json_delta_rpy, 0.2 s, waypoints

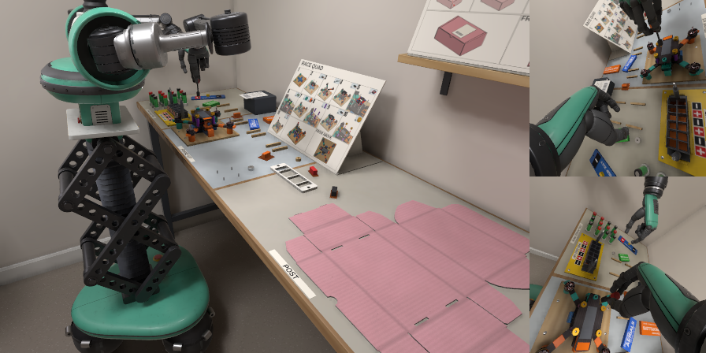R 334 110 200, 1 -2 -100, 27 96 -2, 9, tips 15 34 124, 24 56 125, 6 59 125, -10 43 56, -22 42 51. L 384 354 185, 0 0 -100, -64 77 0, 21, tips 15 -22 125, 15 -72 125, 6 -44 75, -10 -40 66, -21 -39 60. Base. Camera -60 -1201 494, 41 78 -47, 89 -46 -1

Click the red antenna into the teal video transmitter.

{"right": {"position": {"x": -4.7, "y": 11.4, "z": -19.0}, "rotation": {"roll": 1.3, "pitch": -0.1, "yaw": 2.5}, "grip": 0.00, "thumb": {"thumb_x": 0.1, "thumb_y": 9.2, "thumb_z": -2.8}, "index": {"index_x": -1.0, "index_y": -4.7, "index_z": -1.7}, "middle": {"middle_x": -0.3, "middle_y": -5.1, "middle_z": -2.1}, "ring": {"ring_x": -0.1, "ring_y": 0.5, "ring_z": -0.6}, "little": {"little_x": 0.5, "little_y": -0.4, "little_z": 0.9}}, "left": {"position": {"x": 0.2, "y": -0.6, "z": 0.6}, "rotation": {"roll": 0.2, "pitch": 0.0, "yaw": 0.1}, "thumb": {"thumb_x": -0.1, "thumb_y": 1.0, "thumb_z": 0.0}, "index": {"index_x": 0.2, "index_y": 0.2, "index_z": 0.0}, "middle": {"middle_x": 0.1, "middle_y": -0.4, "middle_z": 1.2}, "ring": {"ring_x": -0.1, "ring_y": -0.1, "ring_z": 0.5}, "little": {"little_x": 0.3, "little_y": 0.0, "little_z": 0.0}}, "base": {"forward": -0.6, "left": -0.4, "turn_left": 0.0}}
